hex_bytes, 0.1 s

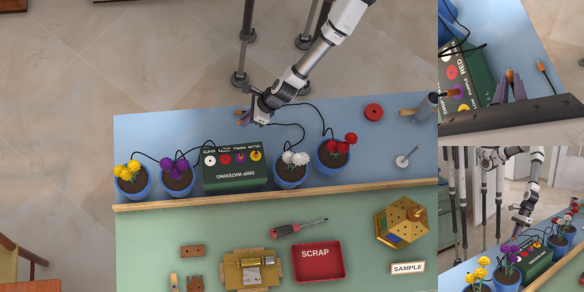R 102 1606 709, -51 86 -9, 10 16 98, 12. Camera 1702, 1 93 36, 100 -1 0

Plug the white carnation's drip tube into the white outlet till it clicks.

84F7BD79280D7898CEFF2
